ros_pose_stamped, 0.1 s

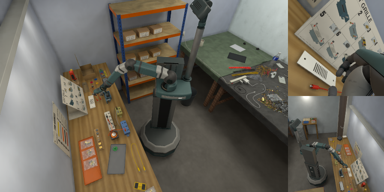R 1 -716 117, -22 -15 -96, 19 -98 11, 14, tips 17 26 106, 17 68 108, 6 43 74. Base. Camera 1029 -130 1311, -66 -6 -75, -9 100 0
pose: {position: {x: 0.0013, y: -0.7157, z: 0.1168}, orientation: {x: 0.987, y: 0.088, z: -0.116, w: 0.067}}
gripper: {position: 0.0144}
thumb: {thumb_x: 0.0173, thumb_y: 0.0262, thumb_z: 0.1062}
index: {index_x: 0.0175, index_y: 0.0678, index_z: 0.1077}
middle: {middle_x: 0.0065, middle_y: 0.0434, middle_z: 0.0738}
base: {forward: 0.0000, left: 0.0000, turn_left: 0.000}

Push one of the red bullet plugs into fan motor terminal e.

pose: {position: {x: -0.0221, y: -0.7263, z: 0.1009}, orientation: {x: 0.974, y: 0.145, z: -0.169, w: 0.048}}
gripper: {position: 0.0145}
thumb: {thumb_x: 0.0172, thumb_y: 0.0262, thumb_z: 0.1062}
index: {index_x: 0.0175, index_y: 0.0679, index_z: 0.1076}
middle: {middle_x: 0.0057, middle_y: 0.0439, middle_z: 0.0732}
